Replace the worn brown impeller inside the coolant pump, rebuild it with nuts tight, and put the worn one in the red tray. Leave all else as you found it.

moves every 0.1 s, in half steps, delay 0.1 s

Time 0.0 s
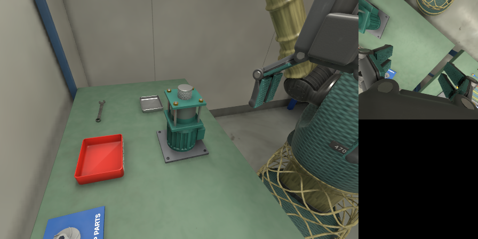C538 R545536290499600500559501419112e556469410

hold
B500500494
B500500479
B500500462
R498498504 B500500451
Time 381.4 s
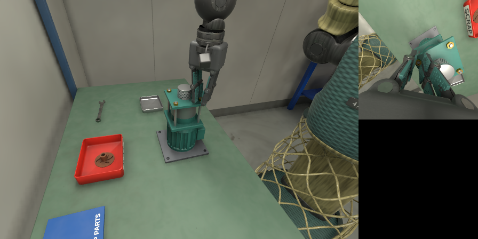C538 R520563354500600501405500532016e603419370

R500500502498382500500
R500498500500382500500e451490607
R500498498500384500500
R500498498498384500500
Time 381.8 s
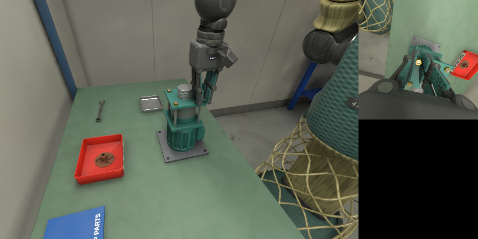C538 R520563354500600501415500448016e592416392

R500498500498384500500
R502498500500384500500e446516597
R502500500500384500500
R500500500500384500500
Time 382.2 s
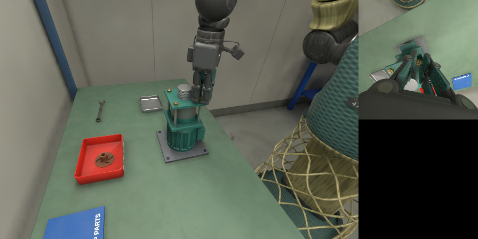C538 R520562354500600500485500401016e581419413

R500502500500384498500e442536593
R500500498500384498500
R500500500500384500500e441550591
R500500500498384500500
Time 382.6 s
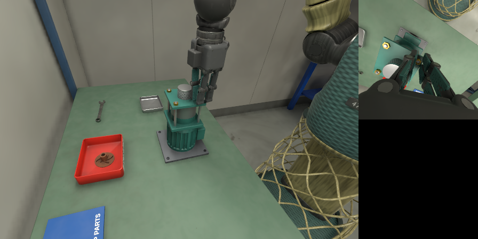C538 R520563354500600501567501425016e569428433

R502500500498384500500
R502500498500384500500e448558571
R502500498500384500500
R500500500500384500500
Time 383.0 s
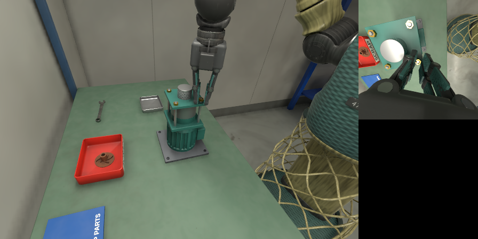C538 R520563354500600501600500503016e558441449

R500500500500384500500e458562554
R500500498500386500500
R500502500500388498500
R502500500500390498500e469554535
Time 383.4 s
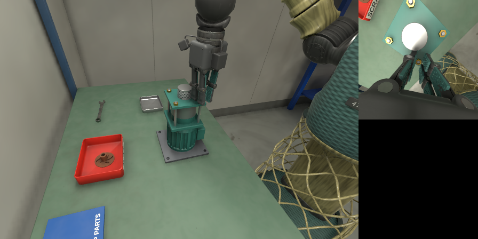C538 R520563354500600501564499577016e550453458

R502500498498390500500
R500500500498418500500
R500500500500462500500
hold
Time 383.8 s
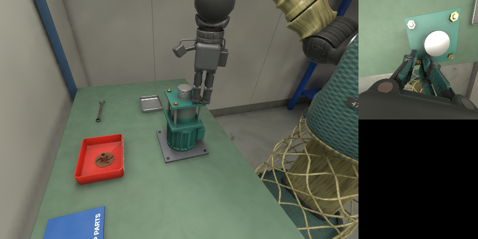C538 R520563354500600500510500599016e546461463

hold
R502500500500502500484
hold
R500500500500500500500
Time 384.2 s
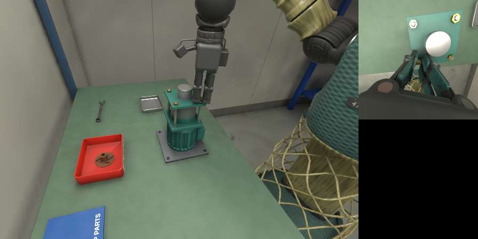C538 R520563354500600500511500599008e546460463

hold
hold
R500500498500528500500e504492496
R502500498500574500500
R502500498500602500500e524456474
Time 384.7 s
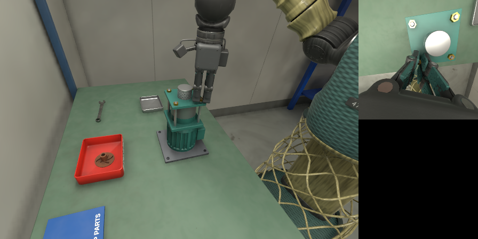C538 R520563354500600500526500597008e547458461

R502500500502610500500
R502500500502612500500e531448463
R502500500502614500500
R502500498502616500500
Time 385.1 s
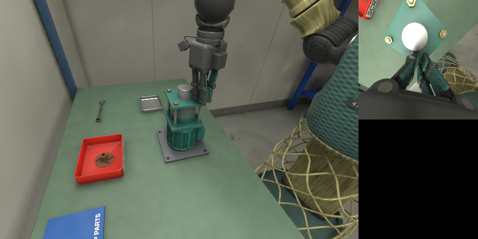C538 R520563354500600500588500547008e554447454

R502500498502618500500e543438442
R502500498502618500500
R502500500502616500500
R502500500502616500500e550442424
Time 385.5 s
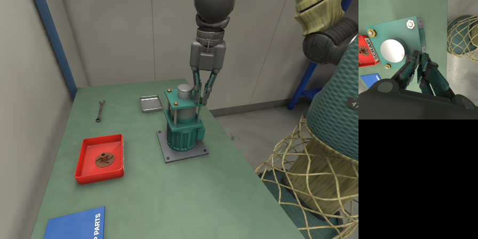C538 R520563354500600500592500462008e564433440

R502500500502616500500
R502500500502616500500
R502500498502618500500e556456407
R502500498502616500500
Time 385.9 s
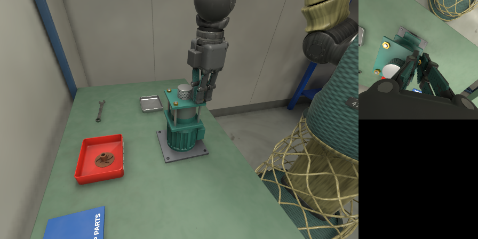C538 R520563355500600500530500405008e575423423

R502500500502616500500
R500500500502618500500e556474399
R500500500504616500500
R500500500502616500500
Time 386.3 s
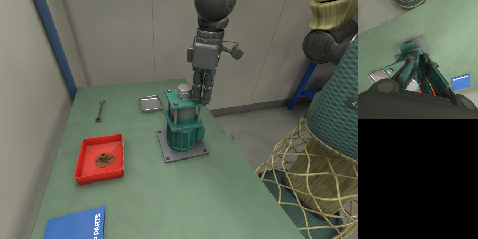C538 R520563355500600500446500416008e587417402

R500500500502616500500e552494399
R500500500502616500500
R500500500502616500500e550506397
R500500500504616500500
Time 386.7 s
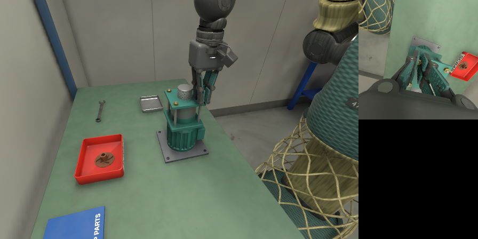C538 R520563355500600499401500487008e598417381

R500500500504616500500e547520394
R500500500502594500500
R500500500502548502500
R500500500502512502500
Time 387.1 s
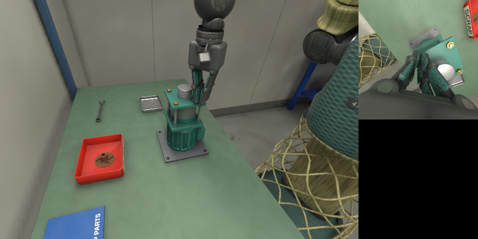C538 R520563355500600500418500558008e605420365

hold
hold
R500500500500500500510
R500500500500500500508
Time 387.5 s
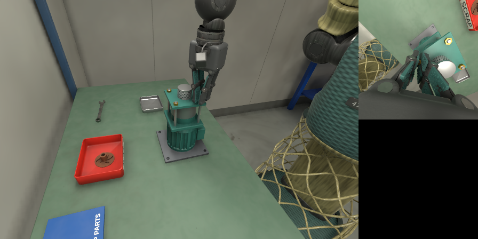C538 R520563355500600500419499559010e605420365

hold
hold
R502500500500478500500
R502500500500432500500
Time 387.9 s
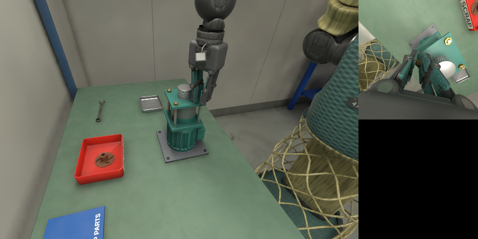C538 R520563354500600501416499554016e605420366

R500500500500396500500
R498500500500384500500e452484602
R500498498500384500500
R500498500498384498500
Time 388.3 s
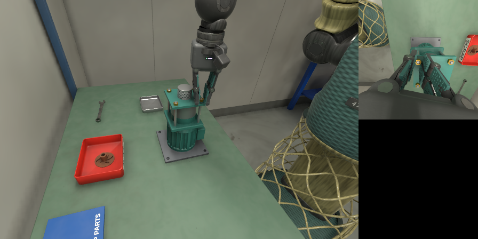C538 R520563355499600501403500476016e596417386

R502498500498384498500
R500500500500384500500e446508599
R500500500500384500500
R502500498500384500500
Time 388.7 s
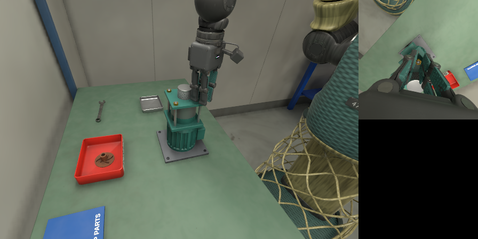C538 R520563355500600501456501410016e584418407

R502500498498384500500
R502500500498384500500e440536597
R500500500500384500500
R500500500500384500500e441550589
